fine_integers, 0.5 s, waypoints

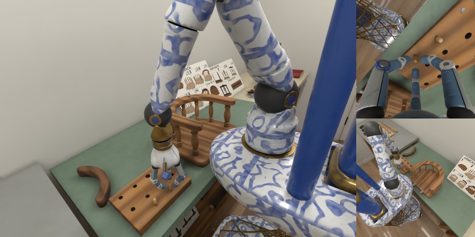R 273 260 74, 0 0 -100, 96 27 0, 27, tips 0 -21 147, 19 11 147, -19 11 146. Base. Camera -66 538 537, 61 -64 -47, -75 -65 -9
27261,26041,7371,-18987,-25013,31,2700,0,-2132,14701,1858,1074,14663,-1893,1064,14648,0,0,0

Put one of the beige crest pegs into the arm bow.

27234,25966,5344,-18985,-25016,35,855,0,-1014,14706,1017,636,14676,-1166,692,14658,1,6,0
